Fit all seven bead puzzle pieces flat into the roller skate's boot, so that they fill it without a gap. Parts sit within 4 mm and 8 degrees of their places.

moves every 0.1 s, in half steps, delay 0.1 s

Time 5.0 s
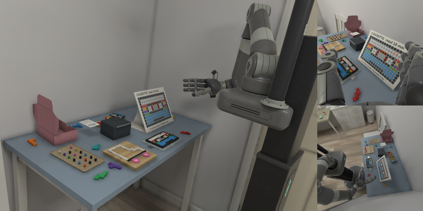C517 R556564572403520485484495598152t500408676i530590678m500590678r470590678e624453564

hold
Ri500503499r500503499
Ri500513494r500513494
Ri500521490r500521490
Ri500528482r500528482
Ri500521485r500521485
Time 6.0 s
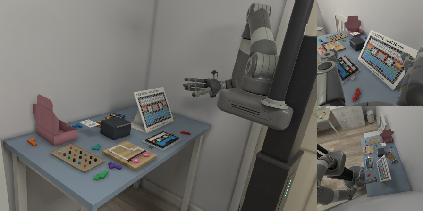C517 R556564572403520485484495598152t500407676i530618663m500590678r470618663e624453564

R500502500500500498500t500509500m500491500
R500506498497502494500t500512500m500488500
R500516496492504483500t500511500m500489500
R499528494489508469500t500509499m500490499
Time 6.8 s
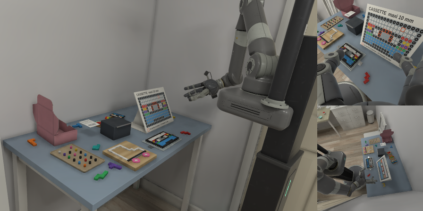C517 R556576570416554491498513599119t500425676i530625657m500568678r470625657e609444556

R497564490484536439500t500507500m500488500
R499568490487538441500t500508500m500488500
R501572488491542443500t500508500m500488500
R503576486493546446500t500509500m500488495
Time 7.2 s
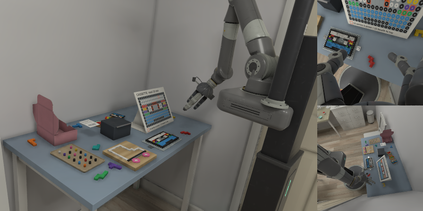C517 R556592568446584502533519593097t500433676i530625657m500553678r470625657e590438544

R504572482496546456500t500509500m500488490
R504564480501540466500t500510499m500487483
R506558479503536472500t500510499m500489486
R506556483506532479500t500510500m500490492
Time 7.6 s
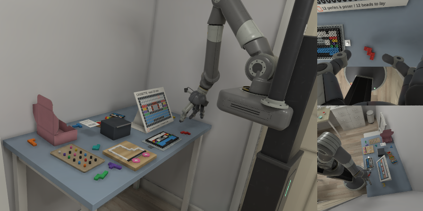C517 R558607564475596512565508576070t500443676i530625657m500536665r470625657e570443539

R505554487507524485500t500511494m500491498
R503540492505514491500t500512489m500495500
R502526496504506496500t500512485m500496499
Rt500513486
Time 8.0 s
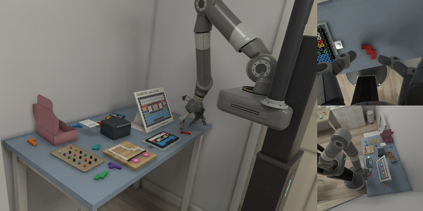C517 R559617562486597518576499565047t500457669i530625657m500527661r470625657e552453533

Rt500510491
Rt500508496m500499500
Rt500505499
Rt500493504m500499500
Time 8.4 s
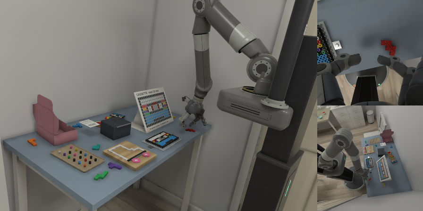C517 R559618562487597518576498565034t500469657i530625657m500526660r470625657e549455532

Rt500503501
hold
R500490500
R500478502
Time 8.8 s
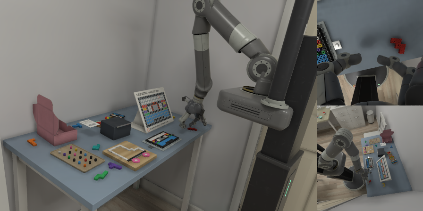C517 R559618562487597518576498565032t500470659i530625657m500525660r470625657e549455532

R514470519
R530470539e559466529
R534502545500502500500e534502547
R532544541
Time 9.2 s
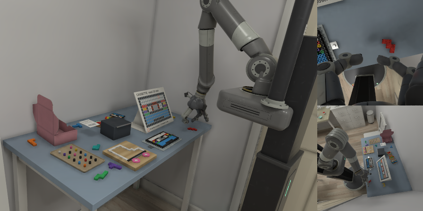C517 R563612568487597519576498564030t500472658i530625657m500525660r470625657e557449534

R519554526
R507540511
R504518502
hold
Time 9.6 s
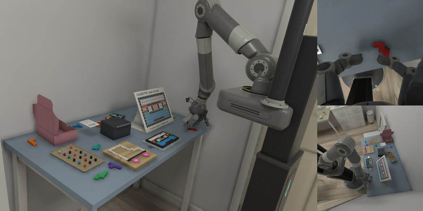C517 R567622572487597518577498564030t500472658i530625657m500525660r470625657e554459543

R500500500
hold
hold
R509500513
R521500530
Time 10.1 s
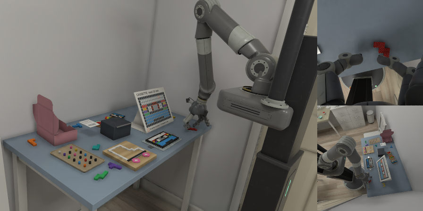C517 R567622572487597519577498564030t500472658i530625657m500525660r470625657e553460543

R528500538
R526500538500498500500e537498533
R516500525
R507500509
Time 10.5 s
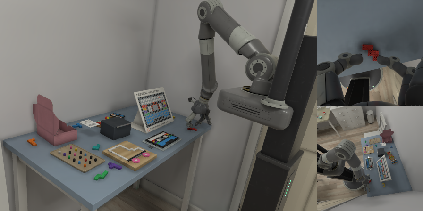C517 R572622580487597519576498564030t500472658i530625657m500525660r470625657e560460549

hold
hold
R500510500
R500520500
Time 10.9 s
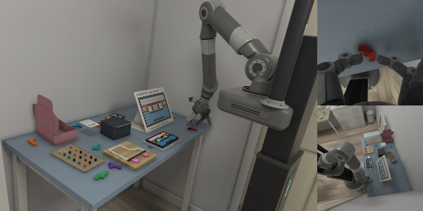C517 R572622581487597519576498565030t500472658i530625657m500525660r470625657e561460550

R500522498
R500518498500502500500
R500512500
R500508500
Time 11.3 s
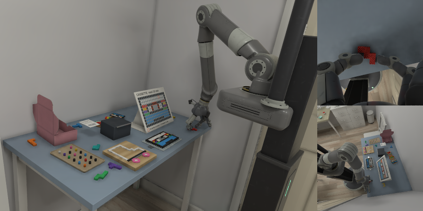C517 R572626581487597519577498564030t500472658i530625657m500525660r470625657e558464552

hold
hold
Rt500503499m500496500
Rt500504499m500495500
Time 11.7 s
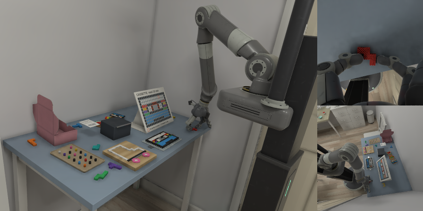C517 R572628581487597519577498564030t500472658i530625657m500525660r470625657e557466552

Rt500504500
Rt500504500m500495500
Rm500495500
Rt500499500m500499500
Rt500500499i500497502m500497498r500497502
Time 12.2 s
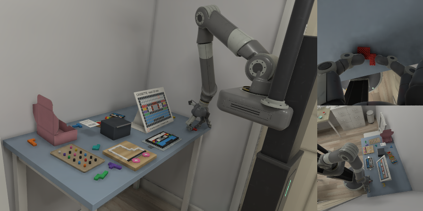C517 R572627581487597519577498564021t500476658i530625657m500521661r470625657e557466552

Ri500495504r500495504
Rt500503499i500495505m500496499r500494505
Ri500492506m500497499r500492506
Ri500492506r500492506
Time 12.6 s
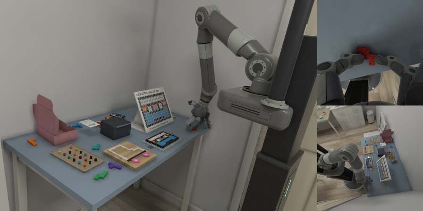C517 R572628581487597519577498564021t500475658i530621660m500520660r470620660e557466552

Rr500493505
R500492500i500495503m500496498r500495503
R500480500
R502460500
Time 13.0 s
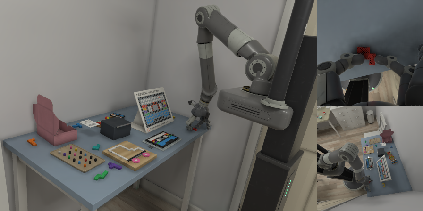C517 R572627581487597519577498564021t500475658i530613666m500520660r470612667e557465552

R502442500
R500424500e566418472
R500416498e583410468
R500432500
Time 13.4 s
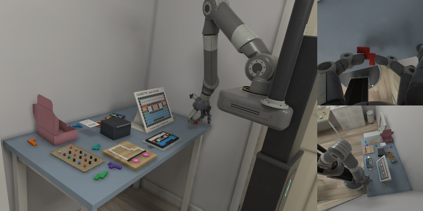C517 R572615581487597519577498564021t500475658i530610667m500520660r470610667e566452547

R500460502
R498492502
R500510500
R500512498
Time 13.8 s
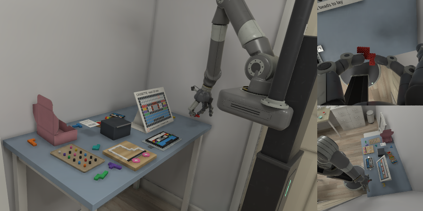C517 R572605581487597519577498564021t500475658i530610667m500520660r470610667e576442543

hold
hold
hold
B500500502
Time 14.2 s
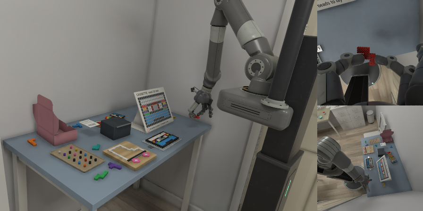C517 R572606581487597519577498564021t500475658i530610667m500520660r470610667e575443543

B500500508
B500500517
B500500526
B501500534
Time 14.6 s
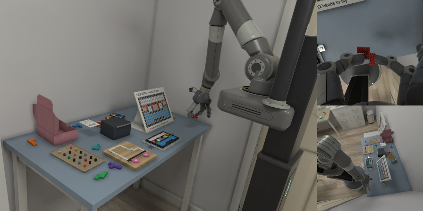C517 R569606579486597518574498567021t500475658i530610667m500520660r470610667e573443542

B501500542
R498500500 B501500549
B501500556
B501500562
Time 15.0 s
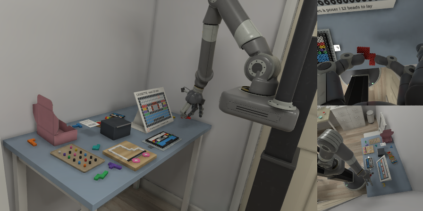C517 R555606571484597516565498576021t500475658i530610667m500520660r470610667e565443536

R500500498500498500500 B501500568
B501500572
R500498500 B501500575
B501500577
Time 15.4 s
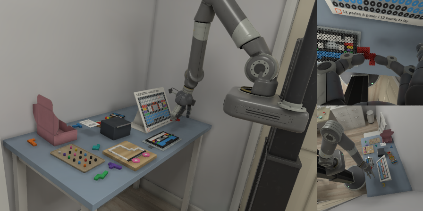C517 R537606554481597512546498589021t500475658i530610667m500520660r470610667e555443523

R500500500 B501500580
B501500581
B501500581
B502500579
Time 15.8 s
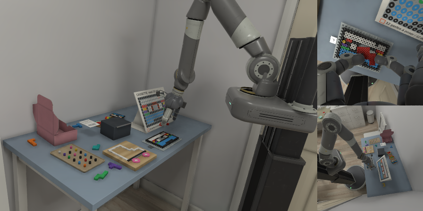C517 R521606531479597507523498597021t500475658i530610667m500520660r470610667e546443505

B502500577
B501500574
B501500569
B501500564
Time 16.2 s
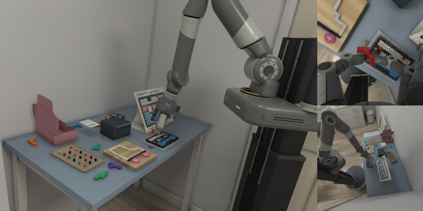C517 R511606506478597502500498600021t500475658i530610667m500520660r470610667e542443486

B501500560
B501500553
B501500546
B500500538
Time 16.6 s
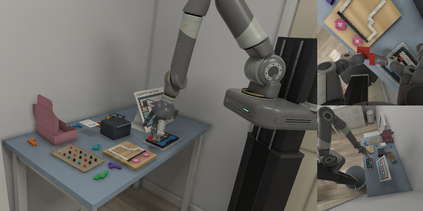C517 R508606486477597498483498598021t500475658i530610667m500520660r470610667e541443471

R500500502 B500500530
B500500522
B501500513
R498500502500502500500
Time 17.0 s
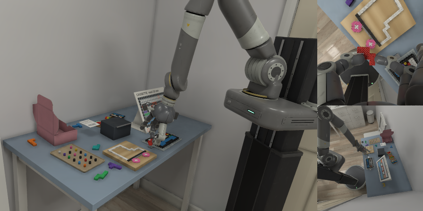C517 R508606476478597496474498597021t500475658i530610667m500520660r470610667e543443462

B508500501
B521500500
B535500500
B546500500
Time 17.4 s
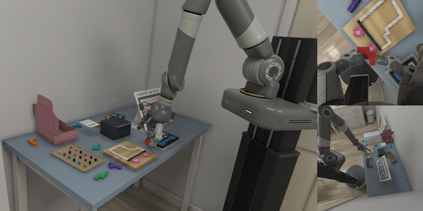C517 R502606474477597496475498597021t500475658i530610667m500520660r470610667e539443461

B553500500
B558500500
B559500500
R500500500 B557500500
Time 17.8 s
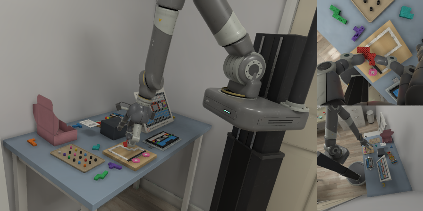C517 R480606465478597496475498597021t500475658i530610667m500520660r470610667e518443453

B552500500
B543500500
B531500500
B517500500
